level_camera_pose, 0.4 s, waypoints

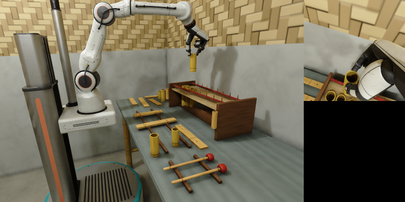R 272 37 1174, -11 91 39, 96 -1 29, 20, tips 21 37 176, 22 94 178, 9 64 88, -15 61 79, -31 59 72. Base. Camera 434, -1 29 96, 100 4 0
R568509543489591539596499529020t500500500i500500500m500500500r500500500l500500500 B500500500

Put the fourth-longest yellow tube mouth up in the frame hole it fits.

R571520523487591538595500531005t503526493i504476492r500500499l501500501
